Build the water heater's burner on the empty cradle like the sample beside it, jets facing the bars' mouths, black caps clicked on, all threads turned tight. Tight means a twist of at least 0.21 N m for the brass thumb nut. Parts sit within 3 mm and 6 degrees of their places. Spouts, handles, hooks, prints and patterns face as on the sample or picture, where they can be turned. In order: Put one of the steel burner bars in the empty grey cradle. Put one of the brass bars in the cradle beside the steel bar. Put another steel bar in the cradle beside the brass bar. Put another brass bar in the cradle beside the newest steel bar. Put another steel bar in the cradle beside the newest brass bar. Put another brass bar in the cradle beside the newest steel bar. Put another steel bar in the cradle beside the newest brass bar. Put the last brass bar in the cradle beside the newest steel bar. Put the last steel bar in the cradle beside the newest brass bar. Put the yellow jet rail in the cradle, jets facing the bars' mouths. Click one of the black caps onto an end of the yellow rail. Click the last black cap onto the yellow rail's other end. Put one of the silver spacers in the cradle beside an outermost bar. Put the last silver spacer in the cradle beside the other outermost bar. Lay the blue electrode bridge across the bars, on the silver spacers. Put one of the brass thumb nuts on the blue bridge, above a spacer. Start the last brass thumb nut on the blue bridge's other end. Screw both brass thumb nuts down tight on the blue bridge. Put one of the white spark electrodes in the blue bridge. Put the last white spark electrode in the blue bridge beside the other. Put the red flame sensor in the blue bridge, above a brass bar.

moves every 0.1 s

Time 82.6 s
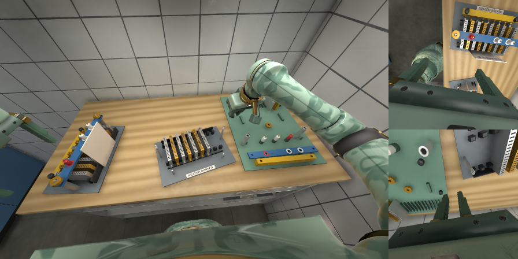C552 R543595351491594533404500473021e604569295 L408568281500600501507499600110e362536230

R556502538503505500500e517499486
R556502538503505500500e512499490
R557502538503504500500
R557502538503504500500
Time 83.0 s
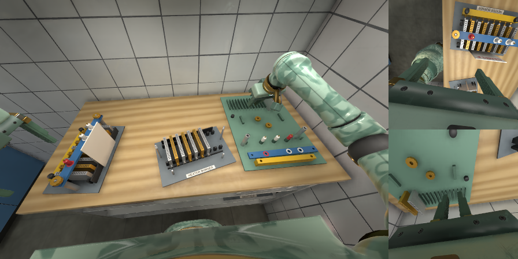C552 R567596368493593537402500479021e610568291 L408568281500600501507499600110e362536230

R556502538503505500500
R556502538503505500500
R556501538503505500500
R553504536503504500500
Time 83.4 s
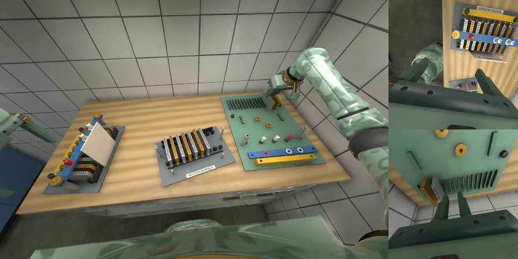C552 R592597385494592540401500486021e609565294 L408568281500600501507499600110e362536230

R549509534503503499500
R538513526502503499500
R523515516
R511512508
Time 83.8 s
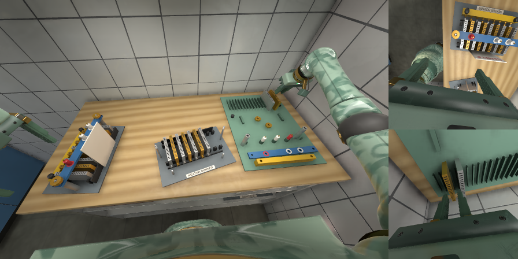C552 R609602396495591541401499489021e602560301 L408568281500600501507499600110e362536230

hold
hold
hold
hold
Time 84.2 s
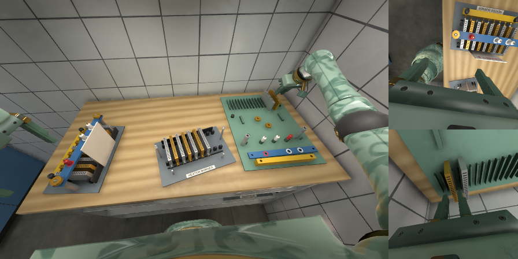C552 R609604397496591542401500490021e601560302 L408568281500600501507499600110e362536230

R500508500
R500517500501500500500
R500521500
R500520500
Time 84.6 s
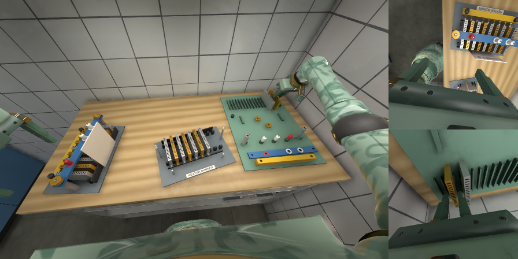C552 R609610397496590543401500490021e600562301 L408568281500600501507499600110e362536230

R499513500
R500507500500500500479
hold
R500500499
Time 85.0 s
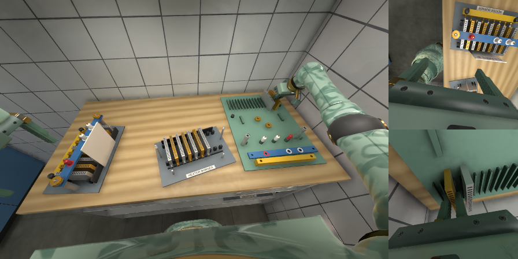C552 R609614397496590543401500490011e599563302 L408568281500600501507499600110e362536230

hold
R500498499
R500491500
R500481500
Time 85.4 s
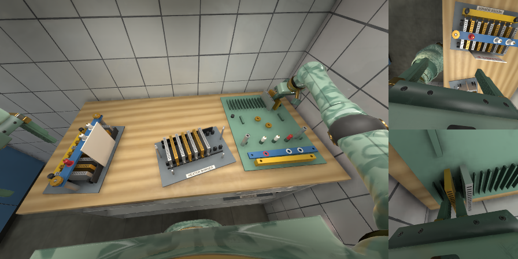C552 R609613397496590543401500490011e599563302 L408568281500600501507499600110e362536230

R498466498
R494456496500501500500
R481459489500504500500
R468470481500511500500
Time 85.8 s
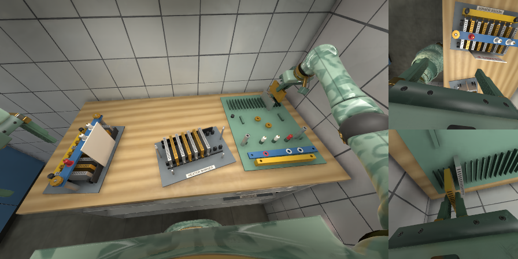C552 R606597395497590543400501493011e604561300 L408568281500600501507499600110e362536230

R461483476499523500500
R460491474499533501500
R462495474500538501500
R464497475500539501500
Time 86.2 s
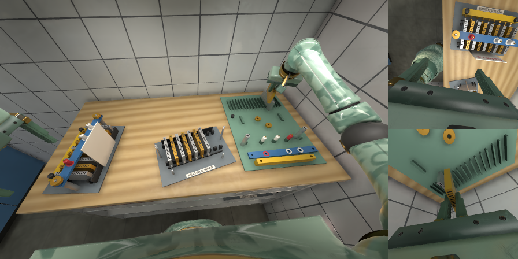C552 R589591384516590541407500536011e605565297 L408568281500600501507499600110e362536230

R465497475499539500500
R464496475499539500500
R462495475500539500500e482480520
R462495475500539500500e489458523
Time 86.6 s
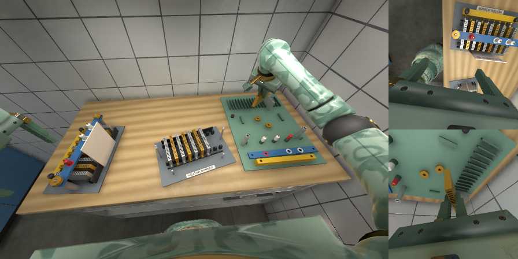C552 R574590373535590526442499581011e596562304 L408568281499600501507499600110e362536230

R463495473499540501500e488444523
R464496472499540501500e482441521
R464495472499540501500e475450518
R463494473499540501500
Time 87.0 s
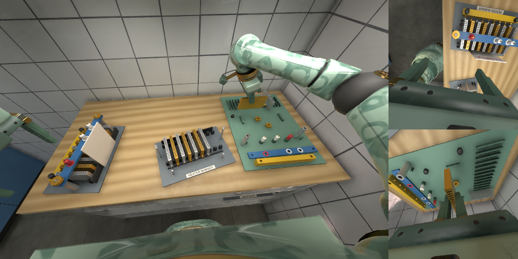C552 R558588362543590503496499600011e589540313 L408568281499600501507499600110e362536230

R461494473500540500500
R460494473500540500500
R459494473500540500500
R459495474500540501500
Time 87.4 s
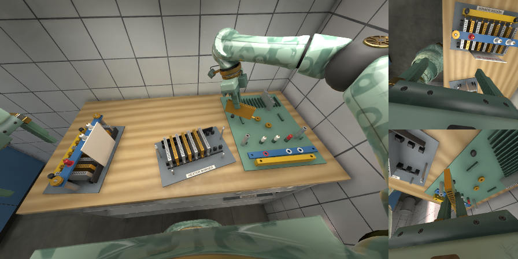C552 R541586350537591479553498585011e576528316 L408568281499600501507499600110e362536230

R459496475500540501500e482491503
R458498475500538501500e487497502
R457505474500532500500
R457514475499525500500
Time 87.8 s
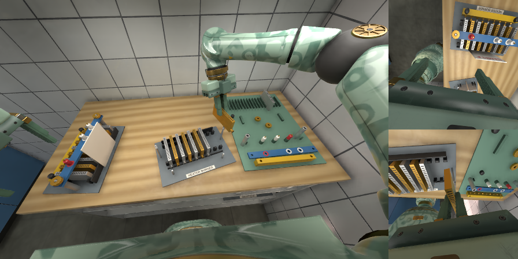C552 R523587339520591464589499546011e570525317 L408568281499600501507499600110e362536230

R469529482499515501500
R484539491500506501500
R494535496
R498523498
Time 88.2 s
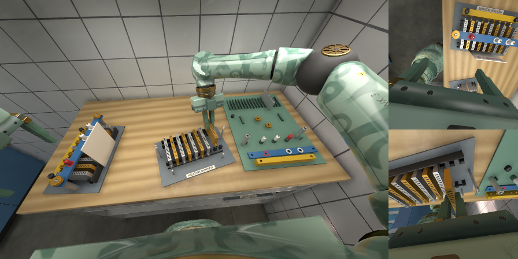C552 R514601334514591461594499534011e566534318 L408568281500600501507499600110e362536230

R499511499
hold
R500500500
hold
hold
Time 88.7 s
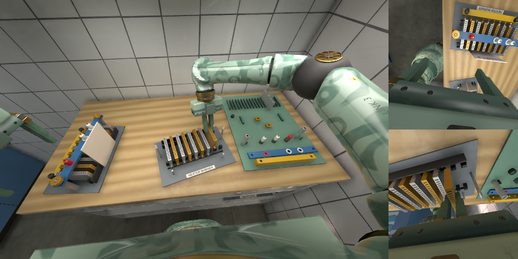C552 R514604334514591461594500533011e565536318 L408568281500600501507499600110e362536230

R501502499
R501506498
R501509499
R501510499
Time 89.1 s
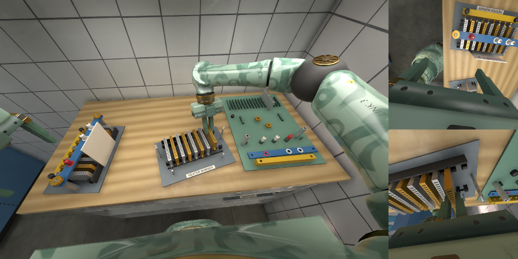C552 R514607334514591461594500534011e565538318 L408568281500600501507499600110e362536230

R500512500
R500513500
R500512499
R500510499
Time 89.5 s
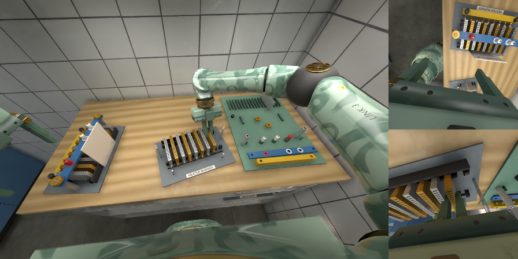C552 R514612334514591461594500533011e565541318 L408568281500600501507499600110e362536230

R500507499
R500504500
hold
hold
hold
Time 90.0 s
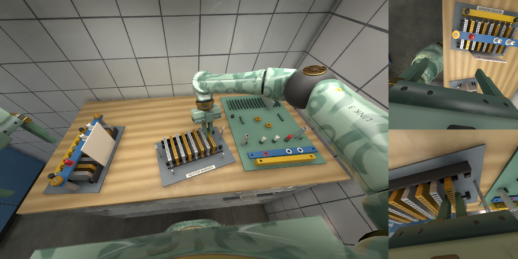C552 R514614334514591461594500533011e564543318 L408568281500600501507499600110e362536230

R500500500500500500510
R500500500500500500506
hold
hold
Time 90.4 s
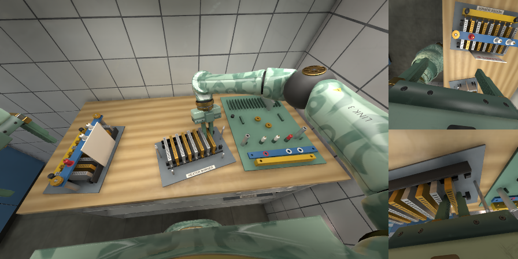C552 R514614334514591461594500534017e564543318 L408568281500600501507499600110e362536230

R501496499
R501488499
R502476501
R504464502
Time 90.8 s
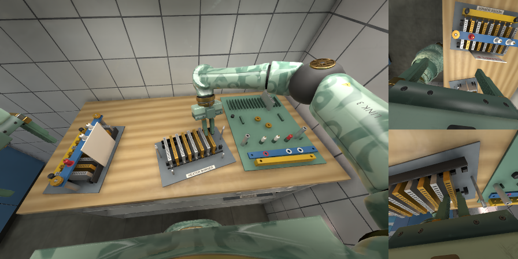C552 R515607334514591461594500534017e565539318 L408568281500600501507499600110e362536230

R512462508501500501507
R526470517502500501500
R538483526505502502500
R546495533510504503500
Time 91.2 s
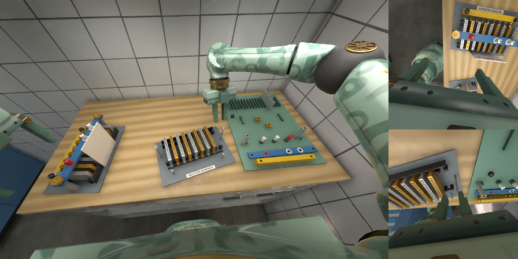C552 R527596343511594467595500531024e574531317 L408568281500600501507499600110e362536230

R550501535513504503500
R551502536514504504500
R551502537514505504500
R551502537515505503500
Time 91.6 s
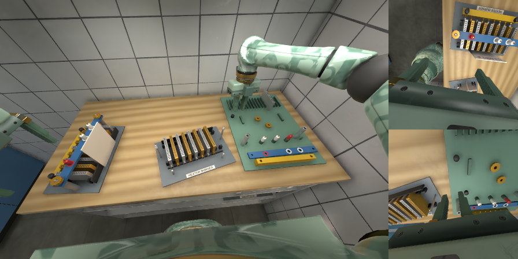C552 R549597360503599486597500525024e591533312 L408568281500600501507499600110e362536230

R551502537515505503500
R551502537515505503500
R551501538516504502500
R552501538516504502500
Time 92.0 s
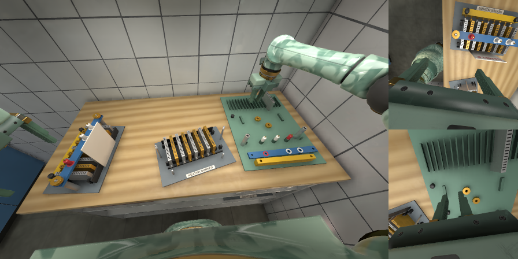C552 R569598374499600505598500519024e601537306 L408568281500600501507499600110e362536230

R551501537516505502500
R552500538516505502500
R548504535514504502500
R543510530510503501500
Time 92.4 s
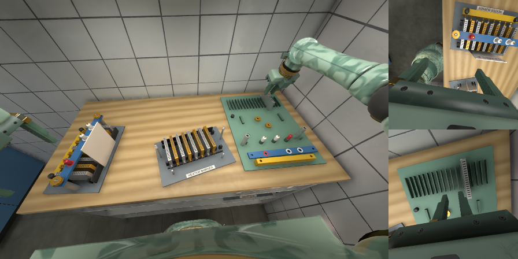C552 R594599391496596527599500512024e604541304 L408568281500600501507499600110e362536230

R531515522506502500500
R518516514
R508512507
hold
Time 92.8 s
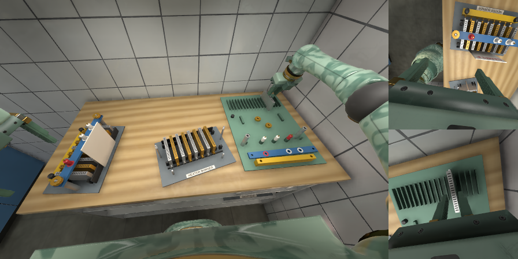C552 R601605397497595531599500510024e598545308 L408568281500600501507499600110e362536230

hold
hold
hold
R499507499
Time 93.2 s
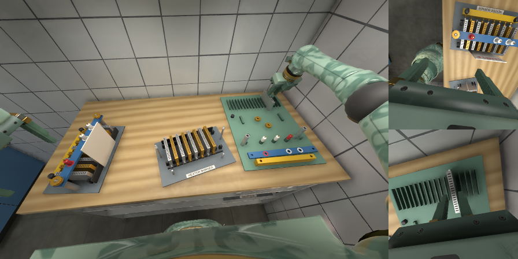C552 R601605397497595531599500510024e598545308 L408568281500600501507499600110e362536230

R500515499501500500500
R500520500
R500519500
R499514499
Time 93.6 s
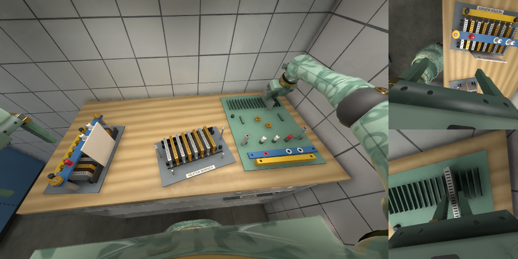C552 R601613397497595532599500510024e596549308 L408568281500600501507499600110e362536230

R500507499500500500476
hold
R500500500
hold
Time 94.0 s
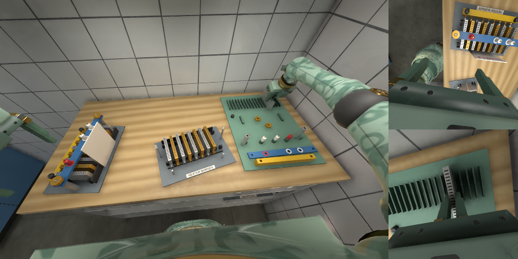C552 R601614397497595531599500510011e595550308 L408568281500600501507499600110e362536230

R500498500
R500492500
R499482499
R492471494500499500500e520482492
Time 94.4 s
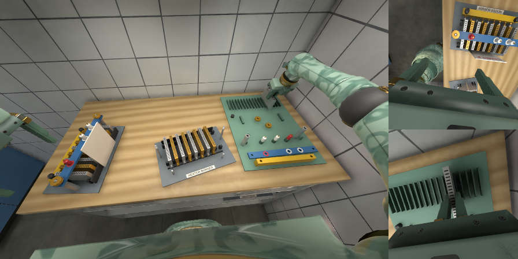C552 R600609396497595532599500511011e597548307 L408568281500600501507499600110e362536230

R482464488500496500500
R471471479500484500500
R464481475500471500500
R464487476499464500500
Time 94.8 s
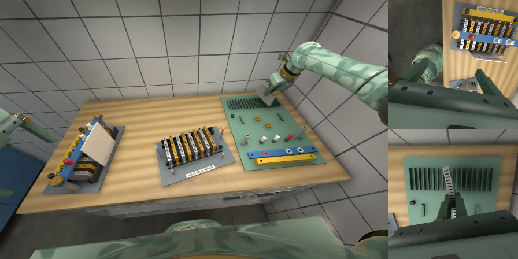C552 R587598388489595530592498539011e609542301 L408568281500600501507499600110e362536230

R467490478499462501500
R468491479499461501500
R469491478499461500500
R470492478500461500500
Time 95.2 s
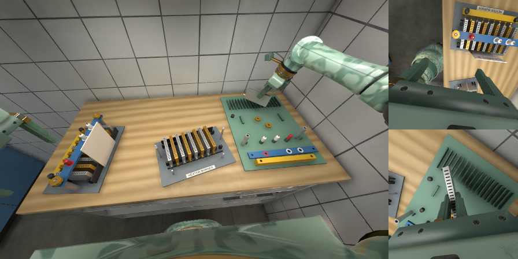C552 R574594378475595518556499583011e611542299 L408568281500600501507499600110e362536230

R470492478500460501500e496498504
R471491478499460501500
R471490478500461500500
R471491478500461500500
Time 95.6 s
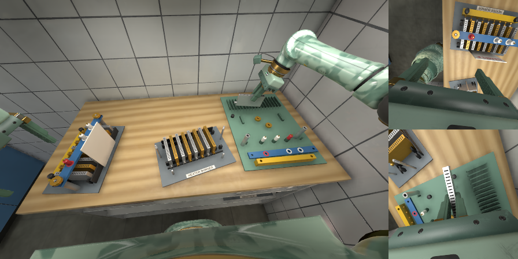C552 R562591369470595501500499600011e608542301 L408568281500600501507499600110e362536230

R472492478499461500500
R473492478499461500500
R474491478500462500500
R474490478500462500500
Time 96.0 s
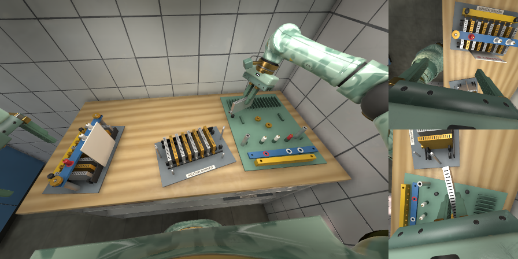C552 R550588359475595484445499583011e602542305 L408568281500600501507499600110e362536230

R474491479500462500500
R474494479499462500500
R475497479499462500500
R476498480500462500500
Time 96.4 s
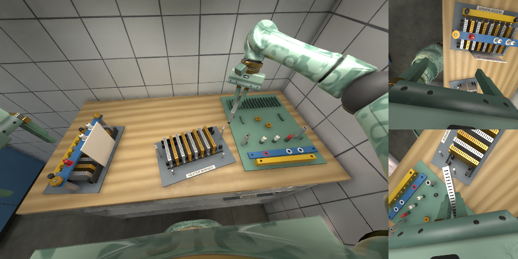C552 R539586350489595473408500539011e594541310 L408568281500600501507499600110e362536230

R476498480500462500500
R476498480500462500500
R475499480499463500500
R472507479499468500500
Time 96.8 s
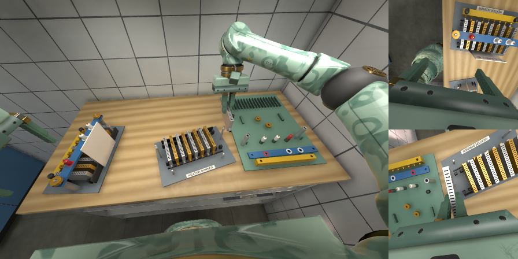C552 R528586341506595471402501483011e584541314 L408568281499600501507499600110e362536230

R471517479500476500500
R480530485500487501500
R490539492
R496535497
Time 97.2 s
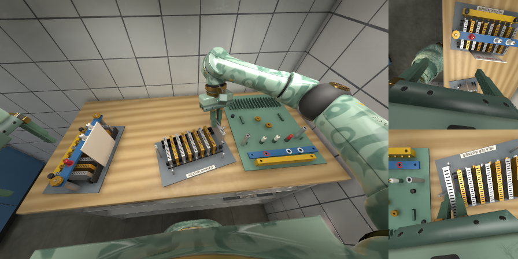C552 R521600336510595471406500466011e577551315 L408568281500600501507499600110e362536230

R499524499
R500511499
hold
hold
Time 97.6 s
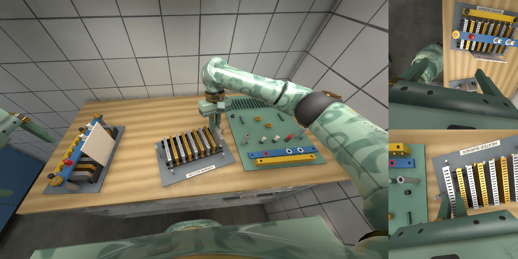C552 R520604336510595472406500467011e577556314 L408568281500600501507499600110e362536230

R501502501500500499500
R501506501501500499500
R501509500
R501510499
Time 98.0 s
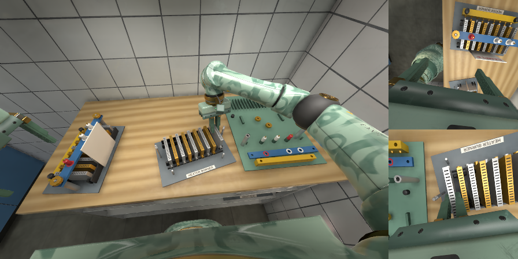C552 R521607336511596472406501467011e576557313 L408568281500600501507499600110e362536230

R500511500
R500514500
R500512500
R500510500
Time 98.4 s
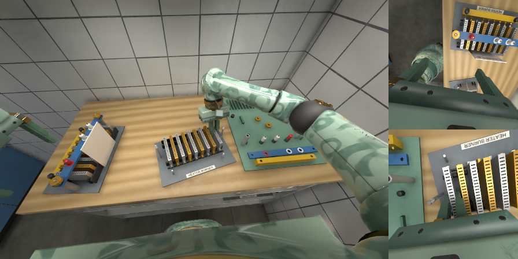C552 R521613336511596472406501466011e576561312 L408568281500600501507499600110e362536230

R500507500
R500505500
hold
hold
hold
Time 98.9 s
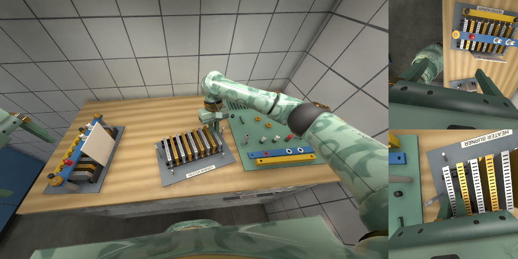C552 R521615336511595472406501467011e575563312 L408568281500600501507499600110e362536230

R501500500500500500510
R501500500500500500506
hold
hold
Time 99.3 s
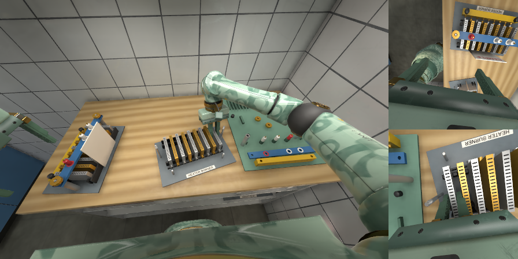C552 R521615336511595472406501467017e575563311 L408568281500600501507499600110e362536230

R500494499
R500486499
R500472500
R500455500
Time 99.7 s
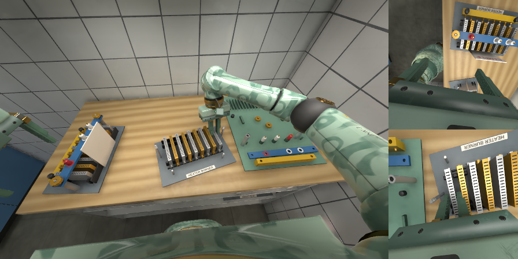C552 R521610336511595472406501467017e576558313 L408568281500600501507499600110e362536230

R507449497501501500500
R519454492501504500500
R532470487501513501515
R540490484503526501500
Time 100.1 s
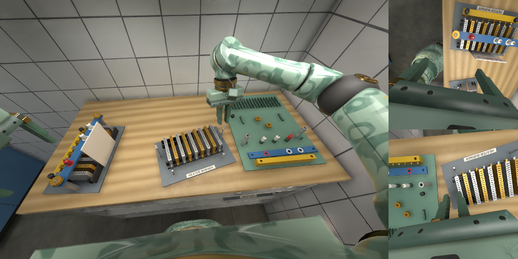C552 R528590333508596474403501475024e588544313 L408568281500600501507499600110e362536230

R544504483505535501500
R544510482506539500500
R544511482506540498500
R545511484506540497500
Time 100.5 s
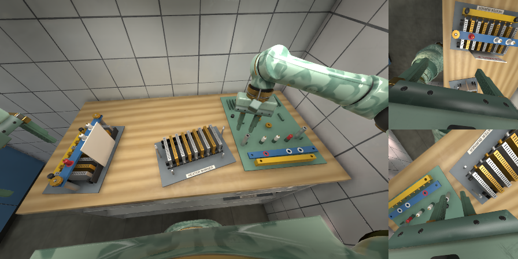C552 R547593326495598483405500531032e612545298 L408568281500600501507499600110e362536230

R545511484506540497500
R546511484505539496500
R547511483504539495500
R546511483504539494500
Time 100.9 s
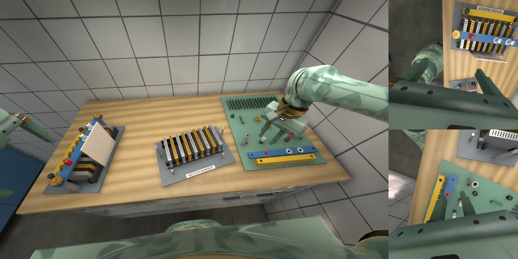C552 R568598319493600495440499580032e629543277 L408568281500600501507499600110e362536230

R546511483503537494500
R545511483502535494500
R538509485501526495500
R528506489500513497500
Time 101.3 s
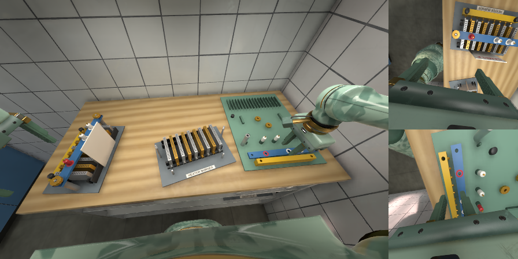C552 R587603313500600501486499599032e636538260 L408568281500600501507499600110e362536230

R517503493500504499500
hold
R501500499
hold
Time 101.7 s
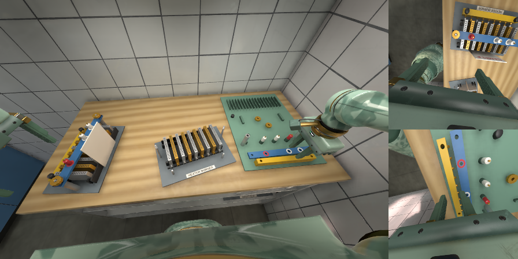C552 R591604311501600502489499599032e637537255 L408568281500600501507499600110e362536230

hold
R500513500499500500500
R500525500
R501529500
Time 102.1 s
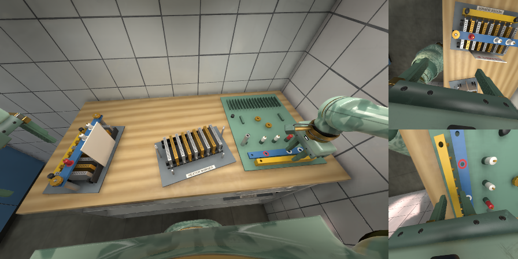C552 R591611311501600500489500599032e637538257 L408568281500600501507499600110e362536230

R500527499
R500520499
R500512499
R500505500
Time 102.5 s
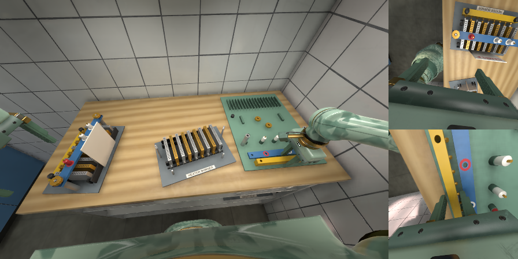C552 R591619311501600500489500599032e636540259 L408568281500600501507499600110e362536230

R500502500500500500468
hold
hold
hold
R500498500
